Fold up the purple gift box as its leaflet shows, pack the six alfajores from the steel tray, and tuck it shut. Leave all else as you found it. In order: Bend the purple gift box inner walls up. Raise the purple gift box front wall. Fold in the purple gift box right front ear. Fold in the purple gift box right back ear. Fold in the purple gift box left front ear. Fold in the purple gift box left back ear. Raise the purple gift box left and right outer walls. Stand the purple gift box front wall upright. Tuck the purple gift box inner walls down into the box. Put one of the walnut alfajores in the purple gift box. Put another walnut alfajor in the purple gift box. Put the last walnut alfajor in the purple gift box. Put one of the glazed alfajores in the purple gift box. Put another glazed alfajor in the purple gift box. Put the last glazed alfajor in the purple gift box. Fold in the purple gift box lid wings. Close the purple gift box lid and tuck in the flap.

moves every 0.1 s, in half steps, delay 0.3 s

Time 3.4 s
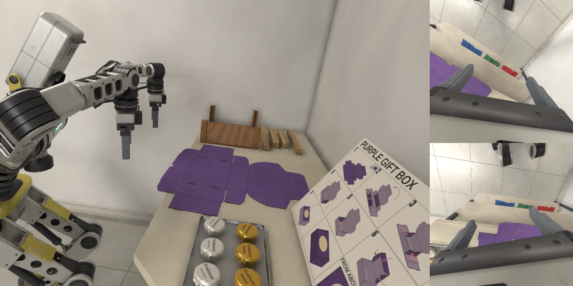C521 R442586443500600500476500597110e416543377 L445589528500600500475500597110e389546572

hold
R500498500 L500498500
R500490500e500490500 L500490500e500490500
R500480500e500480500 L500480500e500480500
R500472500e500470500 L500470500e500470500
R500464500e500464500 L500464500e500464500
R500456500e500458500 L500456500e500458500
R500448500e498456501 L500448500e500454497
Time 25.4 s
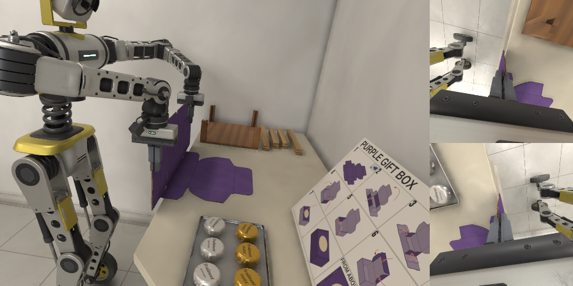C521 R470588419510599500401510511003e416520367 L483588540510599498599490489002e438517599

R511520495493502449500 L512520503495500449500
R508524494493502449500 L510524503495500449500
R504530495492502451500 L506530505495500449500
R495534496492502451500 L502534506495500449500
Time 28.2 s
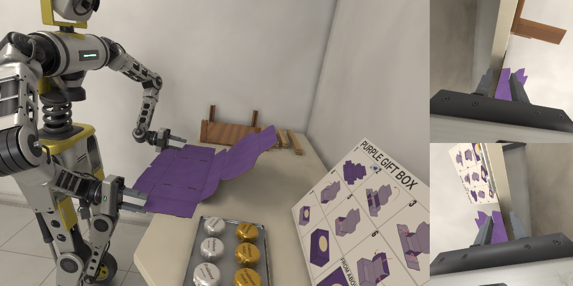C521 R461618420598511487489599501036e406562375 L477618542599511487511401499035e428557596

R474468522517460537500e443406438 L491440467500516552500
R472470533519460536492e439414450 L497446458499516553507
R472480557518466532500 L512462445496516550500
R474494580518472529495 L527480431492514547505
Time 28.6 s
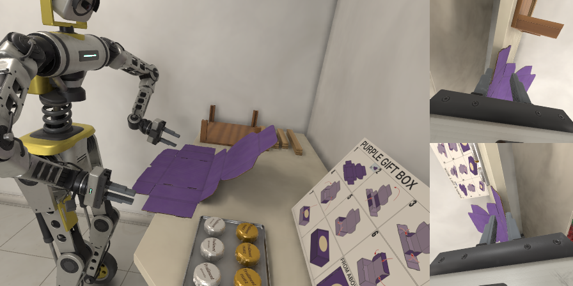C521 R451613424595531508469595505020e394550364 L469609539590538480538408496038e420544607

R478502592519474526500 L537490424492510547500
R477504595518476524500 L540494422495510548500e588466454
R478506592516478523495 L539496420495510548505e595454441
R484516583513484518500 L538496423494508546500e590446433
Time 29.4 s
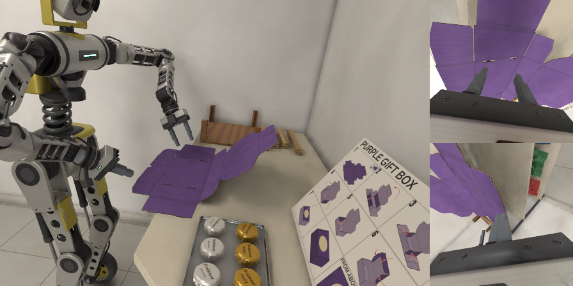C521 R442613456570554547436576509000e400549365 L482602510544582463586450491060e442528596

R505524524 L529518425492506540500e541536426
L528530426493504537500
L525540428493502532500
L521538440494500526500
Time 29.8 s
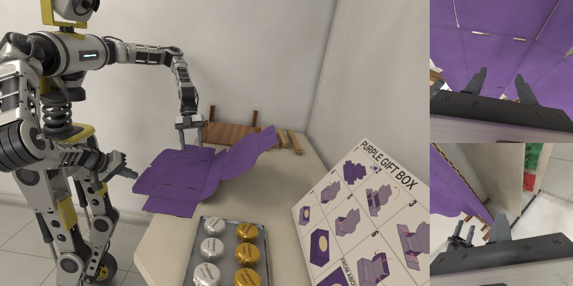C521 R443622467567554550433574509000e409559375 L491603491511590457598482488059e457525575

L512524469
L505506494500500503500
L501500502
hold
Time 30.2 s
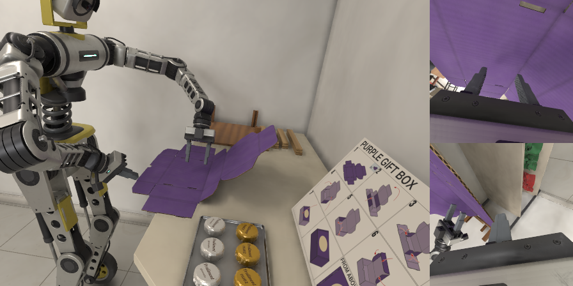C521 R443622467567555550433574509000e409559375 L495610479493588454599501487059e461536560

hold
R520520498500500497500 L498520501
R541538495501500494500 L498540501
R544532493499500496500 L500544500
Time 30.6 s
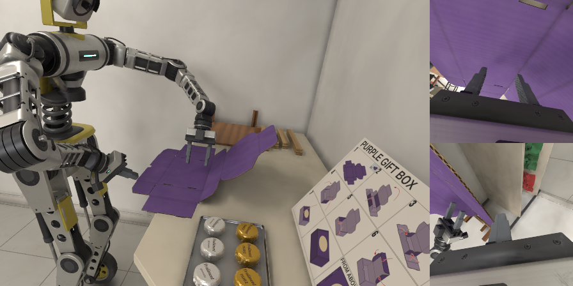C521 R443622467567555550433574509000e409559375 L495610479493588454599500487059e461536560

R534512495498500497500 L502532499
R518474497 L500516500
R504446499497502500500e511472487 L498516501500500500500
R509430499496508501500e517468490
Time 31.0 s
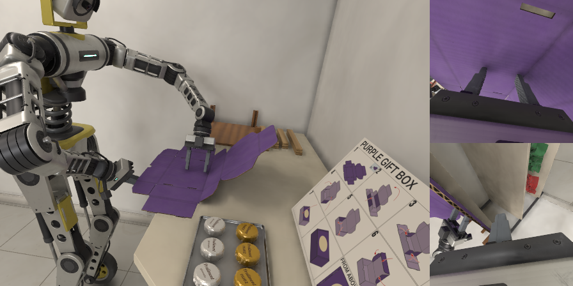C521 R451627466569552550436577508000e411561377 L495617479494588453599500487059e461540559

R516430498491512501500e524472500 L496518501
R528438497486518508500 L494518502
R535448497482522516500
R538460497482520523500 L492518503
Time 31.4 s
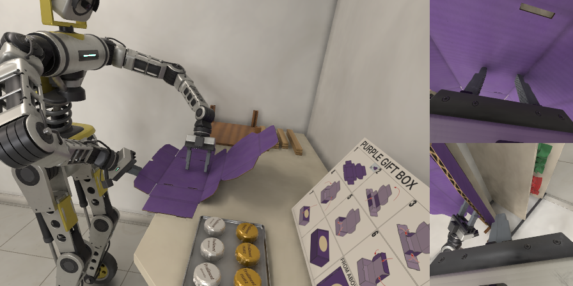C521 R452616466571554546436576509000e413556375 L495617479494588453599500487059e460540559

R539470496484518526500
R542480497487516529500
R544486496487514529500
R546492496488510531500
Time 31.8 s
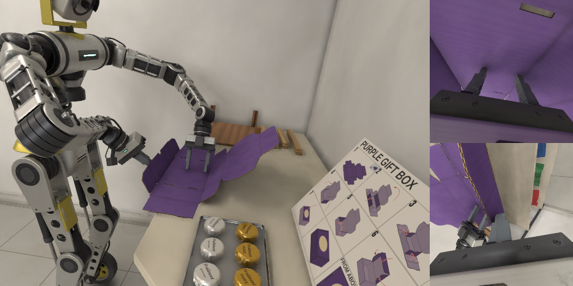C521 R459607464566571526425566510000e425549381 L495616479494588453599500487059e460540559

R547496493489510533500
R544502496492508533500
R536506496493506532500e528472525
R523504498497504520500e518482519
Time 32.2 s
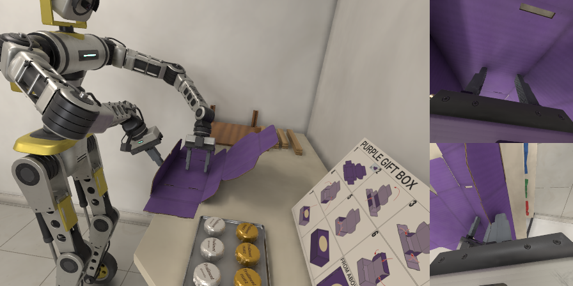C521 R467606463547587513412546511000e434541386 L495617479494588452599499487059e460540559

hold
hold
hold
R483496473496498481500 L492518503
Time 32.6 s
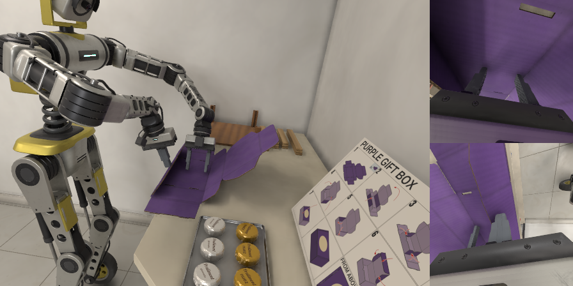C521 R471606463533594510406532513000e438537390 L495617479494588452599499487059e460540559

R455494448493496463500 L495518504
R440502434488502457500 L497518502
R442514433486506456500
R450526435485508459500
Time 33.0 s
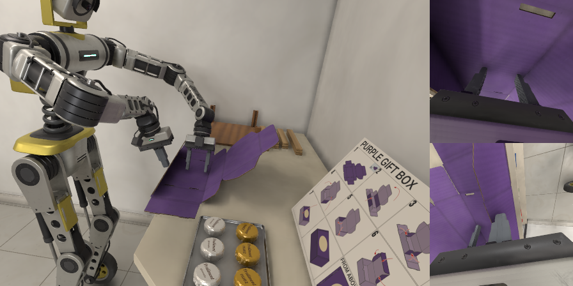C521 R466605458545589508411544510000e433538384 L495617479494588452599500487059e460540559

R462534436487510465500
R491532447489508478500e473522487
R525526462e490494490
R552514480503496510500
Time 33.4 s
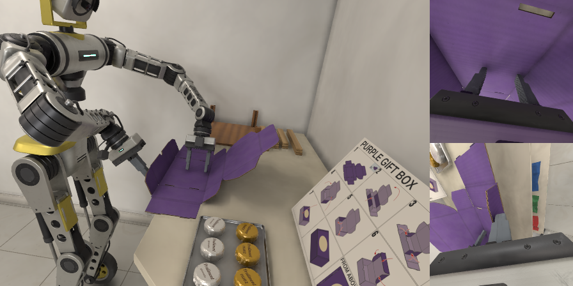C521 R455610444569572496428569508000e423548378 L495617479494588453599500487059e460540559

R563504492510492525500
R569494507518490532500
R568492522519490533500
R558494542515492534500
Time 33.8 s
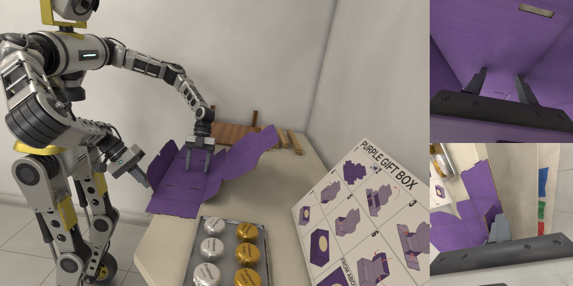C521 R462613439568573496427568507000e421545376 L495617479494588453599500487059e460540559

R542498558509496530500e560468546
R522504568503500525500
R502510570498502521500
R482516567494504519500
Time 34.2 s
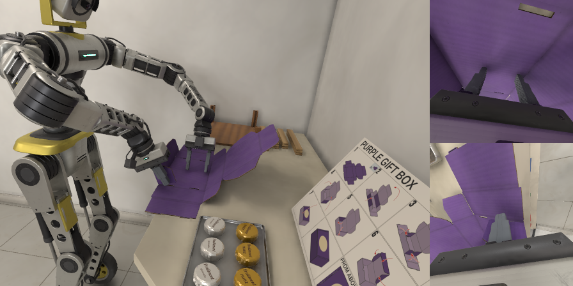C521 R476612447546588510411545510000e430533379 L495617479494588453599500487059e460540559

R472520560493504517500
R479516535
R492506513
hold
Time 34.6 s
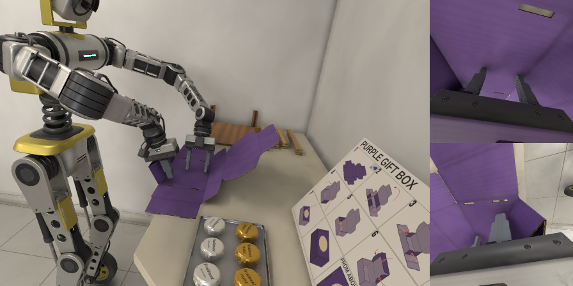C521 R474614459534594506406533510000e439534390 L495617479494588453599500487059e460540559

hold
hold
hold
R502502499
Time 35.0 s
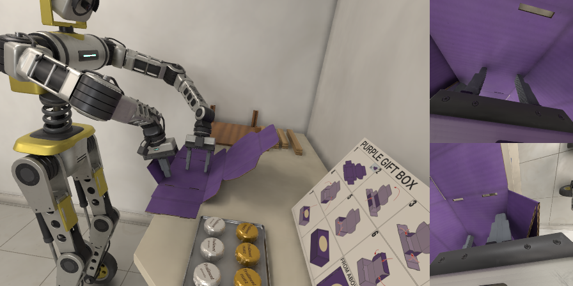C521 R472616463532595505406531510000e441536395 L495617479494588453599500487059e460540559

R503502498
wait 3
R525498472499500513500
R545494443499500526500
R551482424503500528500
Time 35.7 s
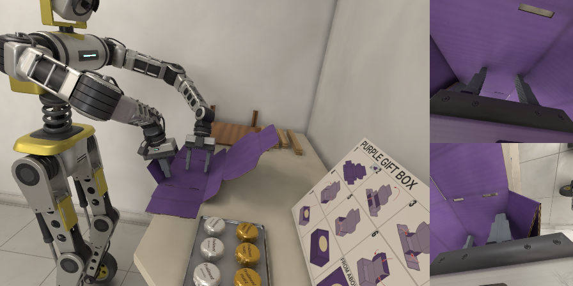C521 R472616462532595506406531510000e441536394 L495617479494588453599500487059e460540559

R545472418504498526519
R544464417504498522500
R549462420506500518537
R565460436507500513500
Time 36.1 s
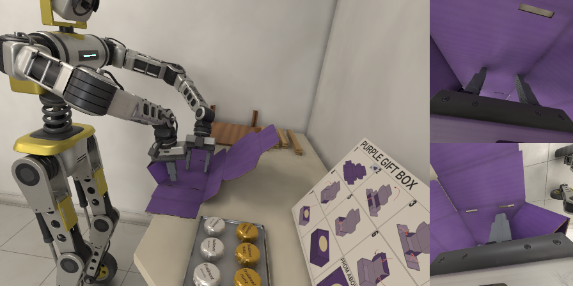C521 R480613450516599506402515511000e438530388 L495617479494588453599500487059e460540559

R581460451506498508532e517486520
R587468467505498506500
R583484475505500506533
R553526489504500509500
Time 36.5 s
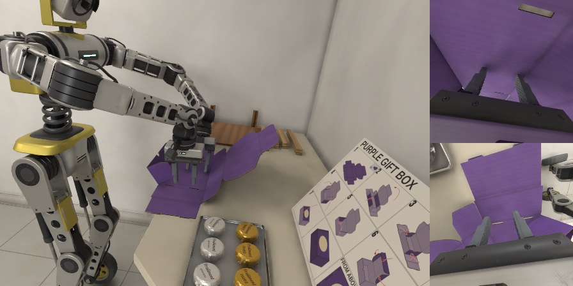C521 R492604434504599511401503511060e437527387 L495617479494588453599500487059e460540559

R522560504503500508503
R495568511502500503500
R478554511503500498500
R460524506502502489500
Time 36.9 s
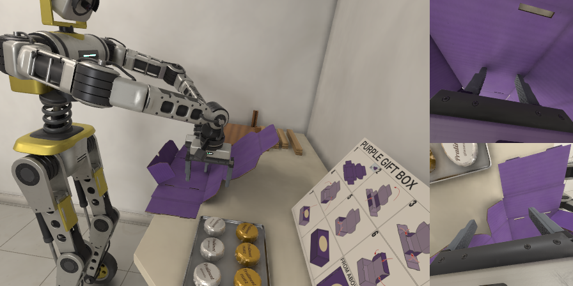C521 R506605430497599515401496510110e444532398 L495617479494588453599500487059e460540559

R444494508501502484492e461474429
R437476518500500493500e467468445
R433476534499498508474e490476480
R450482551495498524500 Le501500494
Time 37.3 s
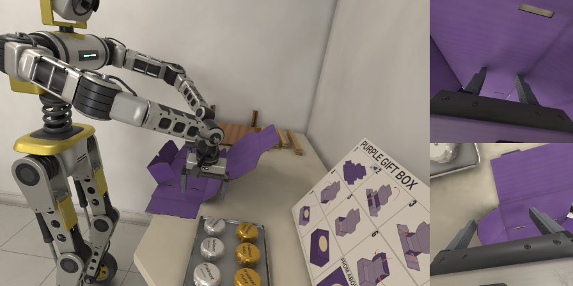C521 R500613433502599516401501511110e438533389 L495617479494588453599500487059e460540559

R474490560492498530490
R492498565494498529500
R499506560496498525512
R501512553499500516500
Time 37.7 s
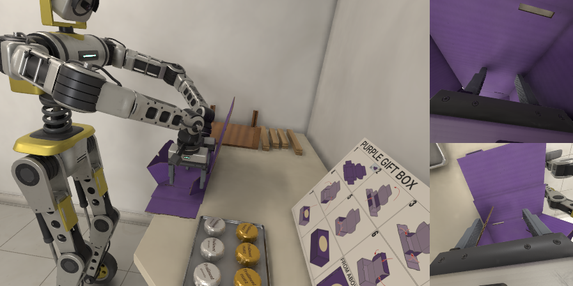C521 R488608441494599514401493510075e441529392 L495617479494588453599500487059e461540559

R500518552500500507520
R500522552
R502522550500500500508
R500516534
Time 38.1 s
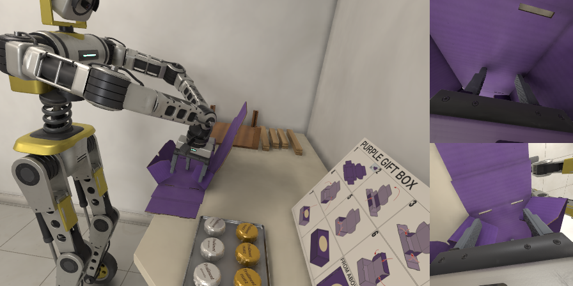C521 R487609453480597511403478510100e447533405 L495617479494588453599500487059e461540559

hold
R503502500
hold
hold
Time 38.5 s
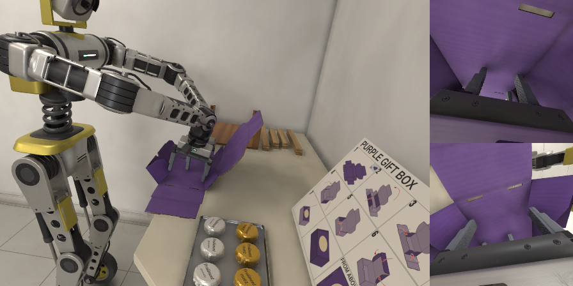C521 R487613462479597511403478510110e448536410 L495617479494588453599500487059e461540559

hold
R504514505513502473470e487490455
R505522514526504451460e471492419
R502512520535502463460e466514429
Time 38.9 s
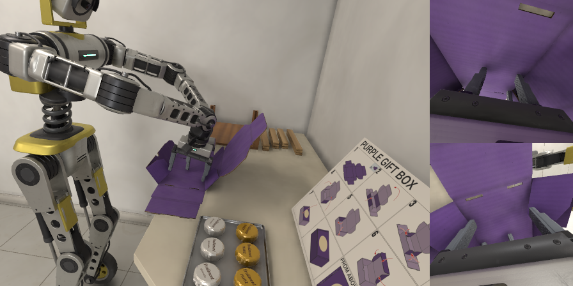C521 R487613462479597511403478510110e448536410 L495617479494588453599500487059e461540559

R506504525537500486467e472528458
R509508523536500496500
R508514514532500497500 L497514502
R504518505519500499500 L498494504503498500500
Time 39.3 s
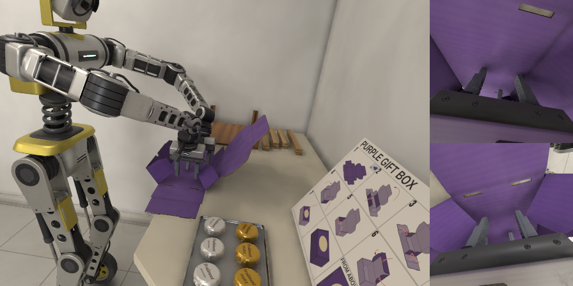C521 R488615465503595530400500510037e442537397 L495617479494588453599500487059e461540559

R501518502 L499474513503494498484
R500518500 L497466554511494487500
L487478598518496477479e485438578
L481486617522498472500e475434585
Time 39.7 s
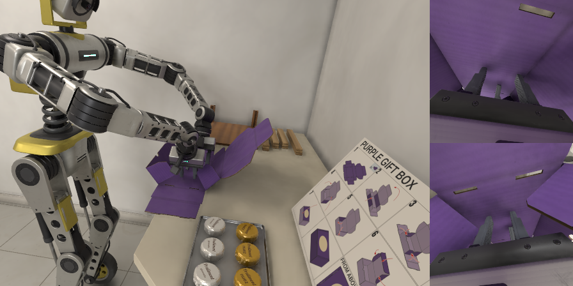C521 R489617468505588547400500510037e439543394 L495616479494588454599500488059e461537560

L475490619522498469488
L468496617520494466500
L459500614517492463492
L455502609518492460500
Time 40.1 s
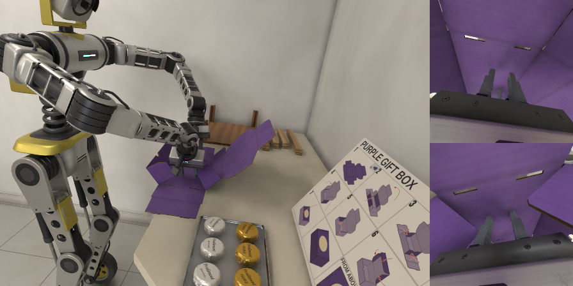C521 R489617468505588548400500510037e439543394 L492610500512593466598483490016e455525578

L453504603517494458495
L441508579514492458500e413556570
L427512553513492456500e420572550
L419516529510490456500
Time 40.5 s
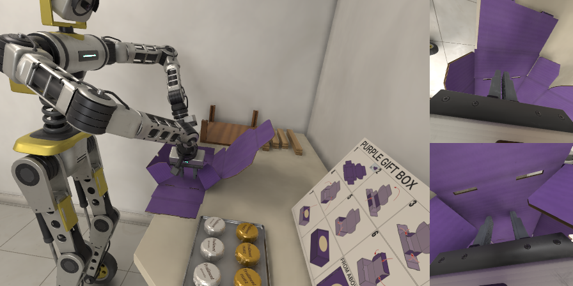C521 R489617468505588548400500510037e439543394 L483610521537590478592461492005e445524593

L417516505508490457500
L444510464504494468500
L482504427500498483500
L525500435499500498500
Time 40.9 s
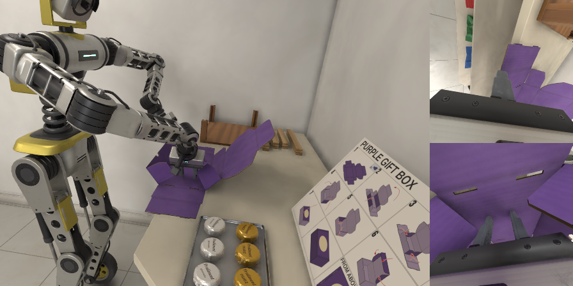C521 R489617468505588548400500510037e439543394 L467613535564576489575435492000e429537604

L557498466500502510500
L572496487498506521500
L572496490495510531500e520438510
L566494479491512536500
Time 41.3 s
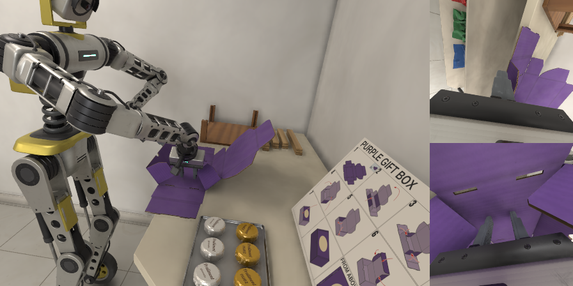C521 R489617468505588548400500510037e439543394 L462614524575566492566425494000e435551594

R498518501498500501500 L561494466490510537500
L547496449493506535500
L532498438496504532500
L507504431502500526500
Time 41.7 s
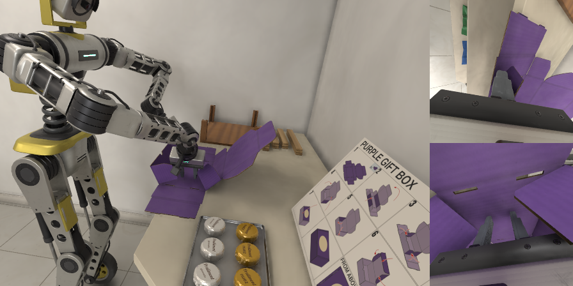C521 R489617468505588548401500510037e439543394 L476613520559579485579439492000e440540594

L487510431505498521500e549502428
L469518436510498517500e542508428
L460522448511496515500e532512435
L469516468e517514458
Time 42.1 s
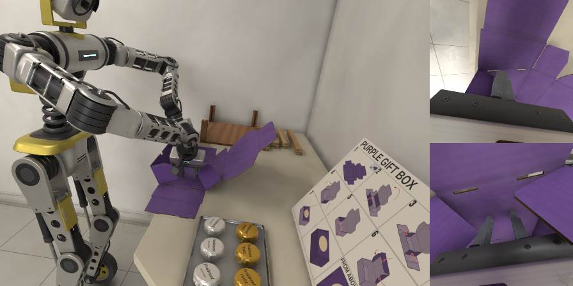C521 R489617468505588548401500510037e439543394 L482612506537591482591461491000e453536580

L489508488502500503500
hold
hold
hold
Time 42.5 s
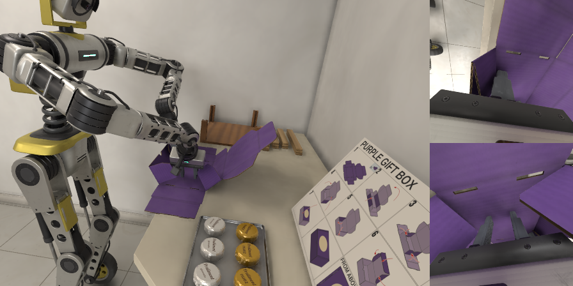C521 R489617468505588548401500510037e439543394 L476615497530595488594469490000e457538571

hold
hold
L503504500
hold
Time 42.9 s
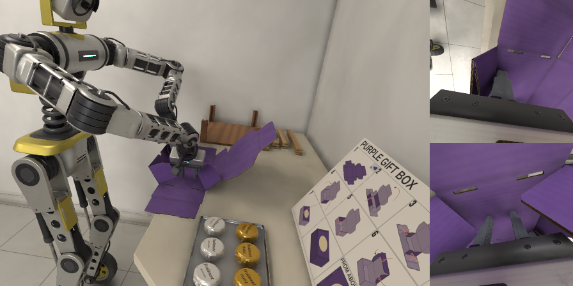C521 R489617468505588548401500510037e439543394 L476616496530595488594469490000e457538571

hold
hold
L530498521504500512500
L559494544505502524500
L571484560504502526500
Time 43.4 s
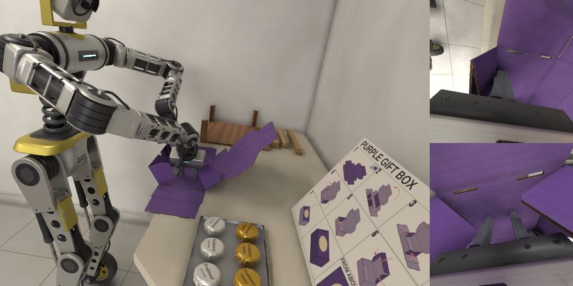C521 R489617468505588548401500510037e439543394 L476616496530595488594469490000e457538571

L565474569503502525517
L563466573499502523500
L566462571498502521537
L577458553499500516500
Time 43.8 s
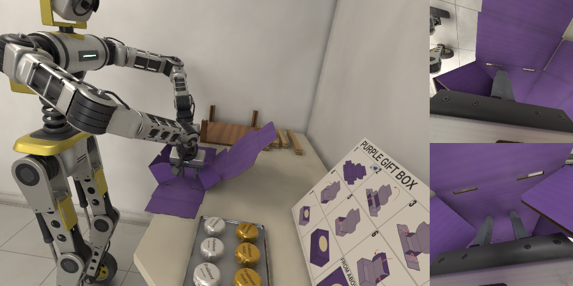C521 R489617468505588548401500510037e439543394 L489612508512599491598487488006e456533575

L588458530497500510533
L595466515495500506500
L590480509495500506536
L559522499499500508500e522516435
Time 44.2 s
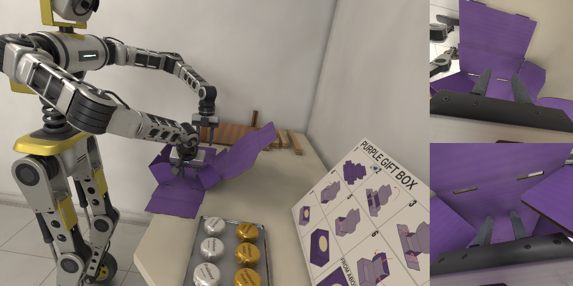C521 R489617468505588548401500510037e439543394 L505603520500599489599498488072e456530576

L523560491500500507505e515530445
L496572491500500503500e502534476
L479558495498500497500
L461528501495500489500
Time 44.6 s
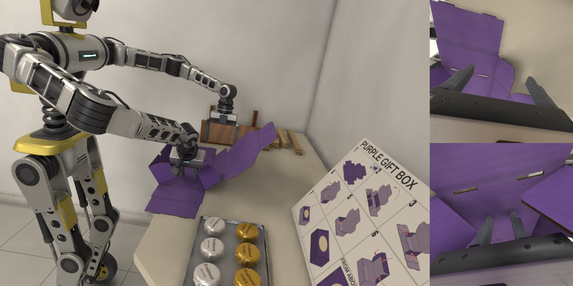C521 R489617468505588548401500510037e439543394 L518606520494599486599504488110e461534563

L446498504493500483493
L434480498497500490500
L425480488502500503481
L435484468509502516500
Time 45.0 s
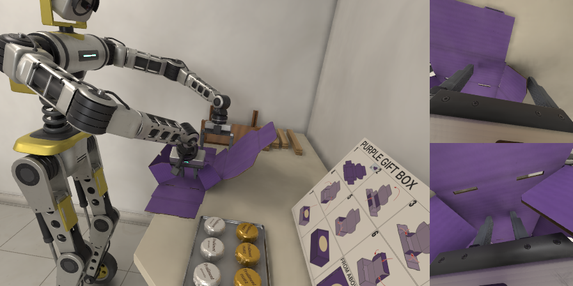C521 R489617468505588548401500510037e439543394 L510612519502598483599496488105e457535573

L454490450514502527489e529492445
L474498440514500529500e537498419
L488506442510500525511
L491512447506502515500
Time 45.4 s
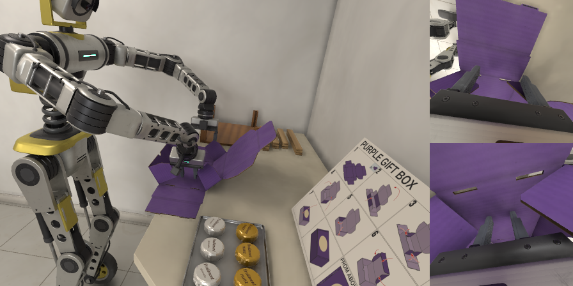C521 R489617468505588548401500510036e439543394 L496608513493599488599505487075e457532573

L490518448502502506523
L488522449
L491522450500500500508
L493516463
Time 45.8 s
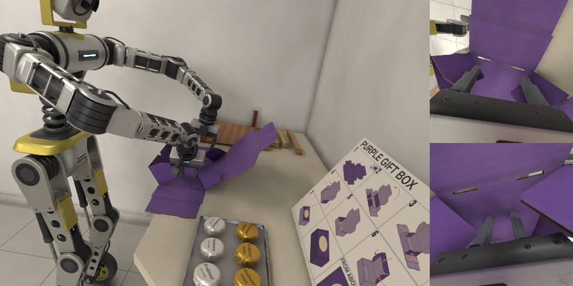C521 R489617468505588548401500510037e439543394 L493611502481598494598518488102e462535559

hold
hold
L503496500498500501460
L504492499496500498490
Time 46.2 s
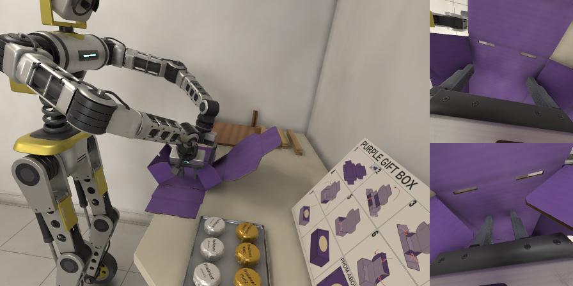C521 R489617468505588548401500510037e439543394 L492614494481598494598518488110e462537553

L505480494479498485460
R496512498496500501488 L505466494466496473460e484482583
R497482490483502500500 L507448513471496469460e476470594
R501448477470502497491 L509436540485498469460e471462590
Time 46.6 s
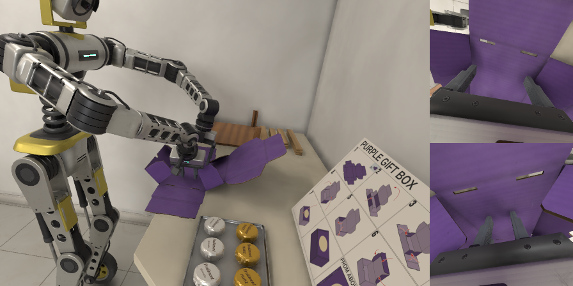C521 R489617468505588548401500510037e439543394 L492611493485598488598513487079e462536558

R499420461470502492500 L512436571502498469463e468452582
R496416439472504488495 L510448592514498468493
R493426419473504483500 L506474604520494463500
R489444407472504478500e463442445 L499500604520492456508
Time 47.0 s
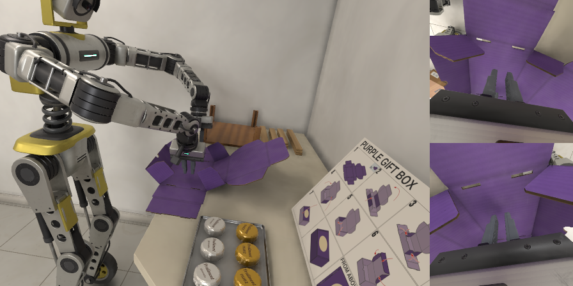C521 R489607463508594533401504511016e441533392 L494599502509597476599488489011e456528577

R483472401472506471500e455458444 L481516583514494451500
R479496402471506464509e447480444 L465522557507496448508
R468514422475506459500e448502449 L456524539503496449500
R458520449482506454500 L456524532500496448500
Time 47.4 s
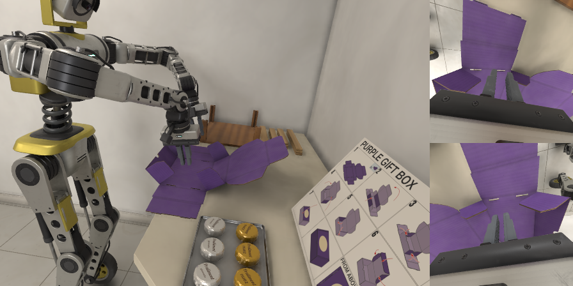C521 R487595446522596515403520512011e435523384 L494596521536592488592463490020e448524589

R453522470486504453508 L456520524500496448505
R452522478488504452500 L452524515498498450500
R451522484489502451505 L450524509495500449500
R448524493490502448500 L446526504494500447500
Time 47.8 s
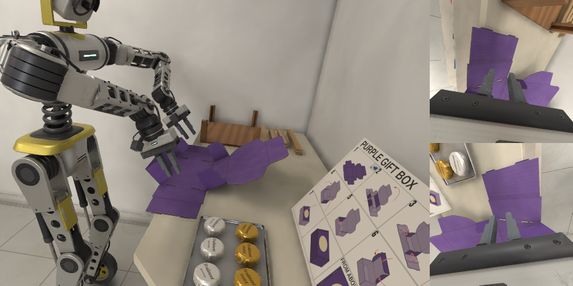C521 R478599431555583497417555510028e422525371 L483602530571569491569428492033e435535600

R447526501491502447500 L444528498494502447503
R444528511492500444500 L459534495489512451500
R442530515493498443503e482602530 L481540491487526455500
R457534516497488445500e465590523 L505544489487540465500e485526493
